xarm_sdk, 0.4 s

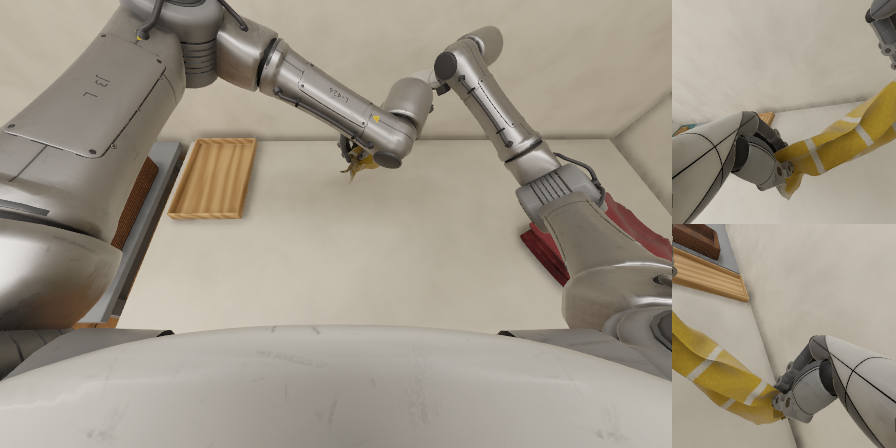R 764 -219 271, 4 -4 -100, 72 69 0, 0, tips 16 37 134, 24 50 134, 6 52 135, -11 51 131. L 595 -62 270, 0 0 -100, -74 -67 -1, 0, tips 18 -49 132, 25 -65 135, 6 -65 135, -11 -61 131. Base. Head 0 60. Camera 124 -2 739, 49 0 -87, 0 -100 0
right.set_servo_cartesian([764.4, -218.9, 271.4, -180.0, 3.3, 133.8])
right.set_gripper_position(0)
right.move_thumb(16.3, 36.6, 133.7)
right.move_index(23.5, 49.7, 134.2)
right.move_middle(6.0, 51.6, 135.4)
right.move_ring(-11.3, 51.0, 130.9)
left.set_servo_cartesian([595.4, -62.0, 269.9, -179.7, 0.0, -48.1])
left.set_gripper_position(0)
left.move_thumb(18.5, -49.0, 131.8)
left.move_index(24.6, -65.3, 135.2)
left.move_middle(6.1, -64.9, 134.6)
left.move_ring(-11.0, -61.2, 131.5)
base.move(0.0, 0.0, 0.0)
head.move(0.1, 60.3)

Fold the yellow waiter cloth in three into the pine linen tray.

right.set_servo_cartesian([764.2, -218.3, 272.3, -180.0, 3.3, 133.8])
right.move_thumb(18.2, 56.0, 127.4)
right.move_index(21.3, 39.5, 129.7)
right.move_middle(6.3, 45.5, 132.3)
right.move_ring(-11.3, 50.8, 130.8)
left.set_servo_cartesian([596.0, -61.4, 270.1, -179.7, 0.0, -48.1])
left.move_thumb(19.5, -62.1, 125.7)
left.move_index(23.3, -54.5, 131.5)
left.move_middle(6.1, -60.6, 132.6)
left.move_ring(-11.0, -61.1, 131.5)
base.move(0.2, 0.0, 0.0)
head.move(0.0, 60.3)
